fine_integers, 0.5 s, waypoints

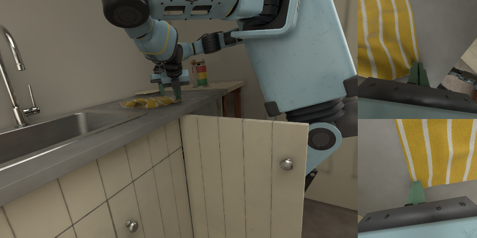R 633 -39 924, 1 0 -100, 54 84 0, 0. L 399 141 939, 26 -43 -86, -86 -51 0, 2. Base. Camera -72 833 1064, 55 -79 -26, -83 -54 -12
63349,-3852,92364,8859,30035,10,0,39935,14092,93858,24372,-13948,6586,187,0,0,0

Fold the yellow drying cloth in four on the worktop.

61360,-5994,92067,10397,29658,-74,146,39995,14086,93857,24365,-13956,6572,65,-17,2,0
